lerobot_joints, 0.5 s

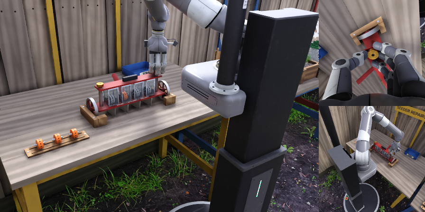R joints -51 56 -63 113 46 65 141, 556 23 181, 0 1 -100, -91 41 0, 25, tips 0 -22 175, 30 11 175, 0 27 179, -30 10 174. Torso joints 898. Base. Camera -634 756 719, 74 -48 -47, -52 -85 4
{"j1.pos": -50.9, "j2.pos": 55.8, "j3.pos": -62.9, "j4.pos": 113.2, "j5.pos": 46.0, "j6.pos": 65.2, "j7.pos": 141.2, "grip.pos": 17, "thumb_x.pos": 0.0, "thumb_y.pos": -22.1, "thumb_z.pos": 174.8, "index_x.pos": 30.3, "index_y.pos": 11.0, "index_z.pos": 174.6, "middle_x.pos": 0.0, "middle_y.pos": 26.7, "middle_z.pos": 178.5, "ring_x.pos": -30.3, "ring_y.pos": 9.9, "ring_z.pos": 174.4, "t1.pos": 898.2, "forward.pos": 0.0, "left.pos": 0.0, "turn_left.pos": 0.0}

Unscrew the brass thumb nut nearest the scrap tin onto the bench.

{"j1.pos": -42.2, "j2.pos": 45.5, "j3.pos": -49.2, "j4.pos": 113.2, "j5.pos": 35.6, "j6.pos": 52.9, "j7.pos": 91.0, "grip.pos": 7, "thumb_x.pos": 0.0, "thumb_y.pos": -16.9, "thumb_z.pos": 173.4, "index_x.pos": 30.3, "index_y.pos": 16.7, "index_z.pos": 177.3, "middle_x.pos": 0.0, "middle_y.pos": 16.9, "middle_z.pos": 176.7, "ring_x.pos": -30.3, "ring_y.pos": 15.8, "ring_z.pos": 177.1, "t1.pos": 898.1, "forward.pos": -0.1, "left.pos": 0.0, "turn_left.pos": 0.0}
